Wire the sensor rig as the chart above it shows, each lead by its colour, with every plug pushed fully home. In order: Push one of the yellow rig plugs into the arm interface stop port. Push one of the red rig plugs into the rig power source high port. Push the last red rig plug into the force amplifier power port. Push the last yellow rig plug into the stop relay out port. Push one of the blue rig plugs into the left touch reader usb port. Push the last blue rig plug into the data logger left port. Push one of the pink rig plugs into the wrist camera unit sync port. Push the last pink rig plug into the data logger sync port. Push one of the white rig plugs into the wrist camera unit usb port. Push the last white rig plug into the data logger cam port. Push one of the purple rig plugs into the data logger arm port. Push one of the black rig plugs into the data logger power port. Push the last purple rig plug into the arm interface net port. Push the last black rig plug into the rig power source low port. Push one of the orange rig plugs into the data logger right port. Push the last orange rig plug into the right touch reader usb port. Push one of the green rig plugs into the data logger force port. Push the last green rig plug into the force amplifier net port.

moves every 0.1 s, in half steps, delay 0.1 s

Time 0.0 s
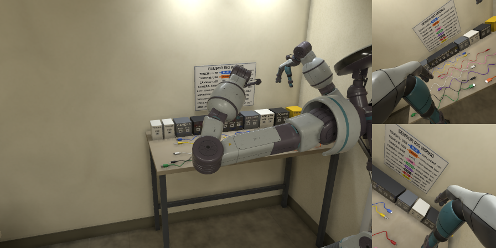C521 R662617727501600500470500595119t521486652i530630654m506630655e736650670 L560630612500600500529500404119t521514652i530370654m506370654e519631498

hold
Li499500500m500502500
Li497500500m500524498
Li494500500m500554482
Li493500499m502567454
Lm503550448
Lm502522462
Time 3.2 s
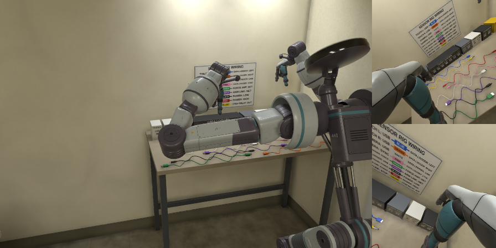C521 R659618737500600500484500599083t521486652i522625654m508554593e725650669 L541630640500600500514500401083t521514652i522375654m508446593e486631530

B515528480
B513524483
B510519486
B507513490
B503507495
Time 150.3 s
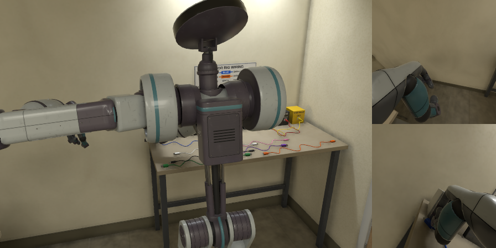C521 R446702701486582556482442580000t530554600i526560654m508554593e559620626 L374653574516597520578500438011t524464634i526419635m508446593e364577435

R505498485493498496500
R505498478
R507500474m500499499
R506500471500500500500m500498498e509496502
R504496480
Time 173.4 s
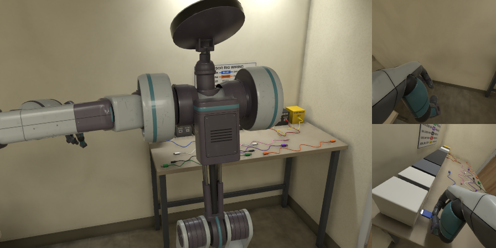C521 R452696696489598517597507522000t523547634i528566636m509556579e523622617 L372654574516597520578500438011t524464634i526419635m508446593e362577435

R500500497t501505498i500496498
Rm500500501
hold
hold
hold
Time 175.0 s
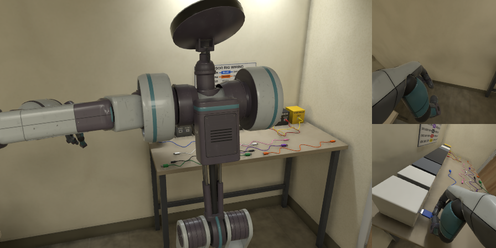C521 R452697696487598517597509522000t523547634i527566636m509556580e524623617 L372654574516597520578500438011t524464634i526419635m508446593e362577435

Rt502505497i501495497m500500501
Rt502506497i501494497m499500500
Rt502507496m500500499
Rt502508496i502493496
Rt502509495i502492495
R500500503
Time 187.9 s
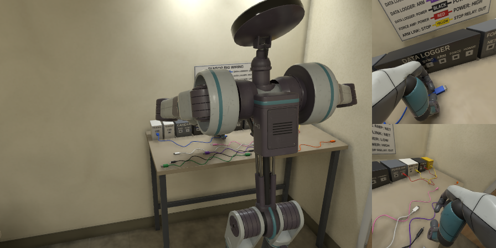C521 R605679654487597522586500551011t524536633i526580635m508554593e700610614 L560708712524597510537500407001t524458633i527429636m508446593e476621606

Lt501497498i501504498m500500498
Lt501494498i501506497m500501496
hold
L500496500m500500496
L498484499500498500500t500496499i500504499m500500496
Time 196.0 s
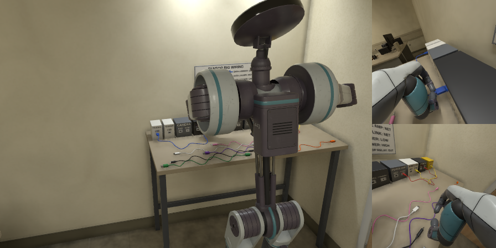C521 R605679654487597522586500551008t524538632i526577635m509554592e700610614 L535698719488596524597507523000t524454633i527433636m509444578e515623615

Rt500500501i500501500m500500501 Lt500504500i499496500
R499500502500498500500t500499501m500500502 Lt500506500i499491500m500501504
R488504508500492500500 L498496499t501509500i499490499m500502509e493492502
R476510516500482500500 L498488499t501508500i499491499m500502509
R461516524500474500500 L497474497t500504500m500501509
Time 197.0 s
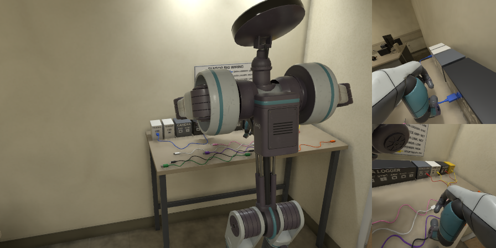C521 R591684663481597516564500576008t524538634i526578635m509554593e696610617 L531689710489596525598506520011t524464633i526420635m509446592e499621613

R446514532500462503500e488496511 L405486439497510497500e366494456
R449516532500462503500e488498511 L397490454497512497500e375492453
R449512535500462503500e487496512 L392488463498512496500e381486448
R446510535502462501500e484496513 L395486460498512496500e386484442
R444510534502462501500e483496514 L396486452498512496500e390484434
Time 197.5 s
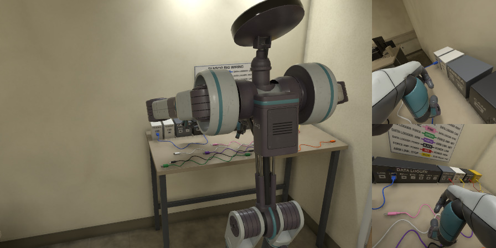C521 R577688671477597509536500593008t524538634i526578635m509554593e692609621 L506685696494596526599504510011t524464633i526419635m509445592e465619602

R446514532500464503500e481496513 L399484445500512497500e394482430
R449520532500464503500e480500514 L402486439500510497500e396482424
R450526531502464504500e477502514 L407486436500510497500e403480419
R454528529503468503500 L412486440498510496500e412480419
R459526526502472501500 L418486445498510499500e423478421
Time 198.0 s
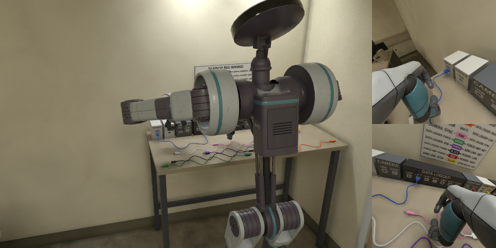C521 R563693679475597501504500600008t524538634i526578635m509554593e686608625 L481681681499596527600502499011t524464633i526419635m509445592e438615583

R467524519500478503500 L430490453498508499500e438480431
R477520514500484503500 L445492460498508499500e452484443
R489512506 L469494478
R497504503
hold
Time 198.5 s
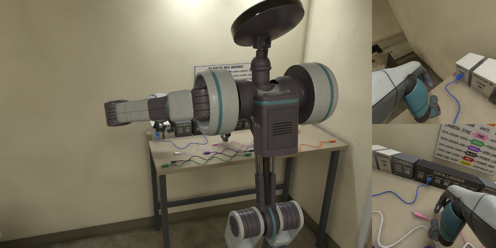C521 R557698682475597497490500599008t524538634i526578635m509554593e680609628 L467679672502597526600500493011t524464633i526419635m509445592e423611567

L502500501
hold
R498500499500498500500
hold
R500500500500500500500
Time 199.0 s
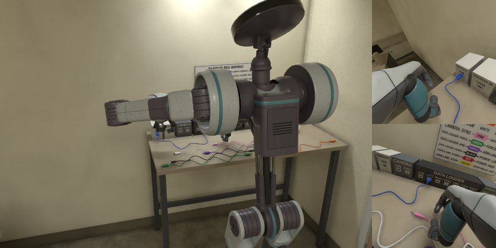C521 R557698683474597497489500599008t524538634i526578635m509554593e681609628 L467679672501597526600500493011t524464633i526419635m509445592e424611567

hold
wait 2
R494504500500506500500
R487508500500512500500
R480512499500520500500 L500500500
R474514499500524500500
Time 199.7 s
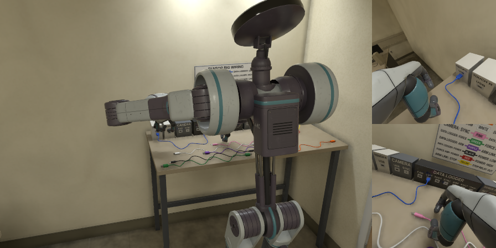C521 R556699683474597498493500600008t524538634i526578635m509554593e679611628 L468679672501597526600501493011t524464633i526419635m509445592e424611567

R470516498501526498500
R472518499501526498500
R477522499501522498500
R486528498500514500500e468520507
R493530499500508500500e480514504
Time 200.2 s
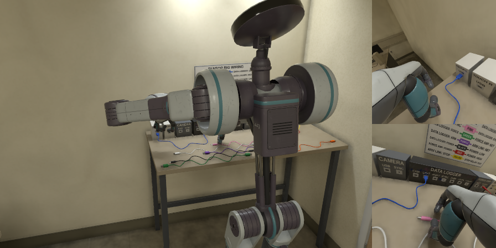C521 R550703683474597504515500599008t524538634i526578635m509554593e669618631 L467679672501597526600501493011t524464633i526419635m509445592e424611567

R499524502
R500516500
hold
hold
hold
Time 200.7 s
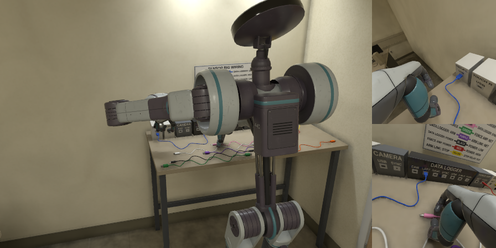C521 R549707683474597505518500598008t524538633i526578635m509554593e666621631 L468678672501597526600501493011t524464633i526419635m509445592e423611567

R500500500t500502500i500499500
Rt500505501i500496501
R500498500t500505500
Ri501495500
Rt500503500i501495500
Ri501495500
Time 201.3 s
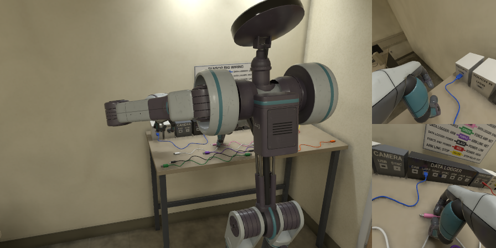C521 R549707683474597505518500598001t524543633i527574636m509554593e667621631 L468679672501597526600500493011t524464633i526419635m509445592e423611567

Rt500503500i500495500
Rt500503500i500495500
Rt500500499i500495500
Rt500502498i500498498m500500499
Rt501505497i501496497m500500496
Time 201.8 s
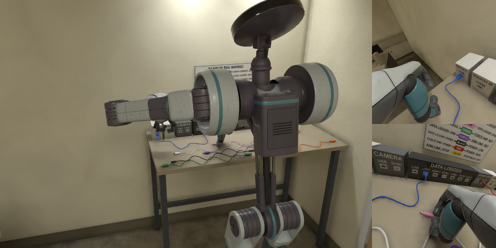C521 R549707683474597505518500598000t524545634i527568636m509554593e667621631 L467679672501597526600500493011t524464633i526419635m509445592e423611567

Rt501508496i501495496
R500498500m500500496 L497498500
R497484500t501508496i501493496m500500496 L483486496
R492468503500502500500m500500496 L465470491
R483456507500512500500m500500496 L448454487
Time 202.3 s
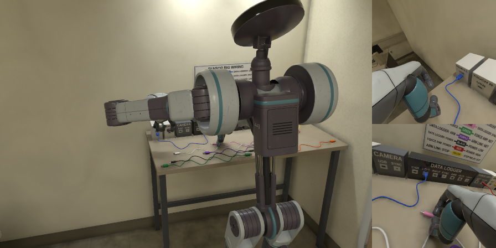C521 R548706683474597505518500598000t524545633i527568635m509554588e667620631 L466678672501597526600501493011t524464633i526419635m509445592e423610567

R474458509500522500500m500500496e460490519 L438448483e467464458
R461456511498530499500 L431444482e465460454
R456454517500534497500m500500496 L426440484e465462452
R453460518500538497500t501507498i501495498 L432442484e470468453
R454470516501538498500i501494497m500501497 L438450483e473472458
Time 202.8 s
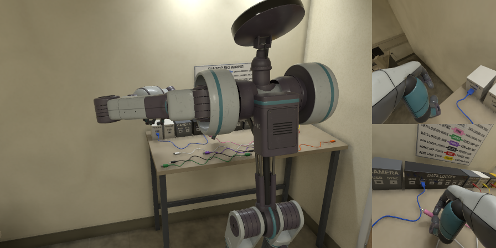C521 R541694686475596510537500593000t524547632i528566634m509555582e656618636 L451664668501596526600501493011t524464633i526419635m509445592e415602556

R453474518501538498500t501507497 L447452488
R453484518500536497500i501493497 L458464490
R453490518500536497500 L477478496
R453496518501538498500 L490492499
R454506516501538498500e406514498
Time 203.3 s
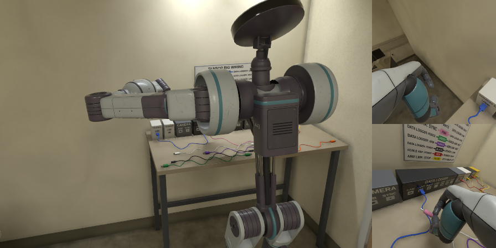C521 R530689690480597517565500576000t524547633i528566635m509556579e635621639 L438653665501596526600500493011t524464633i526419635m509445592e410596548

R453510518500536500500e403512496
R452508519501536498500e403510493
R454512516501536498500e403514487
R454510516501536498500e402512485
R456502517501536498500e405504482 L500496500501500498500
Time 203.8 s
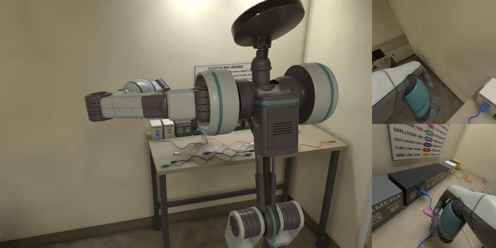C521 R519691695487597522586500551000t524547633i528566635m509555579e611625638 L438654665501597526600501493011t524464633i526419635m509445592e410597548

R463506513501530498500e413502481
R467506511503526500500
R475502510503520500500 L500500500
R482502506500516500500
R492502503
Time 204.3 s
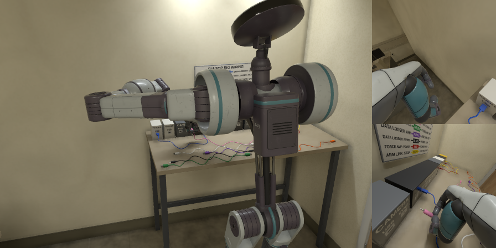C521 R509692698493597525596500527000t524547633i528566635m509555579e590625633 L438653665502596526600500493011t524464633i526419635m509445592e410596548

hold
R500500500
R500500500
hold
hold
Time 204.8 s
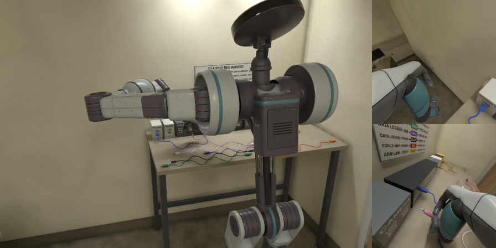C521 R508692699494597525597500523000t524547633i528566635m509555579e587625632 L438654665502596526600500493011t524464633i526419635m509445592e410596548

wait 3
R494510510493502499500e476484498
R486522522487502497500e446470493
R481526531483500496500
R480526533480500496500
R484518528486500498500
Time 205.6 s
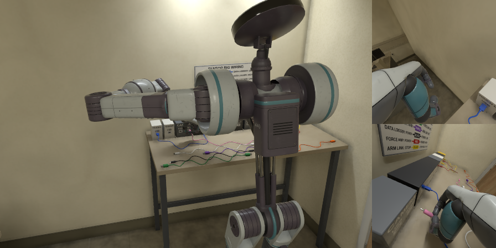C521 R506696702496598517597500523000t524547633i528566635m509555579e577621630 L438654665502596526600500493011t524464633i526419635m509445592e410596548

R489508522494500498500
hold
hold
hold
R499500502
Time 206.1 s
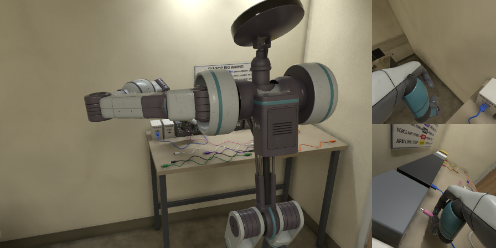C521 R504699707498600510597499522000t524547633i528566635m509555579e563619624 L438654665502596526600500493011t524464633i526419635m509445592e410596548

hold
hold
hold
hold
hold
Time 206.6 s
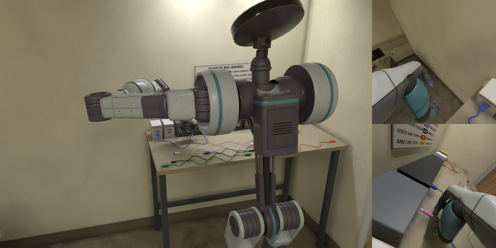C521 R503699707498599510597499522000t524547633i528566635m509555579e563619624 L438654665502596526600500493011t524464633i526419635m509445592e410596548

R498498499
R497496497 L500500500
R497496500
hold
R497500503
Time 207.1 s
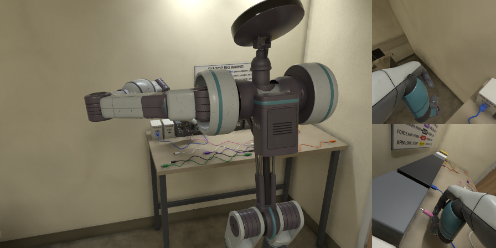C521 R503698707498599510597499522000t524547633i528566635m509555579e563618624 L438654665502596526600500493011t524464633i526419635m509445592e410596548

R499500504
R499500507
R499500507
hold
R499498502
